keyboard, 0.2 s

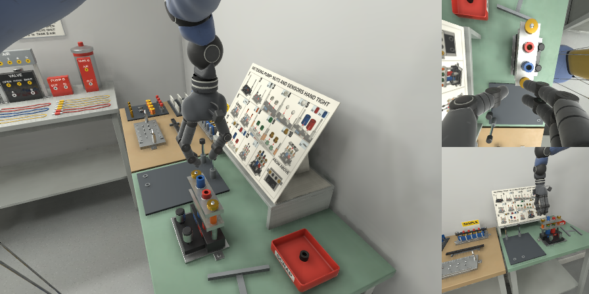R -51 375 568, -6 100 -2, -92 -6 -39, 26, tips 0 -25 177, 15 24 178, -15 23 178. Camera 1435, -1 53 85, 100 2 0

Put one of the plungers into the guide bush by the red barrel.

> d4 f12 w41
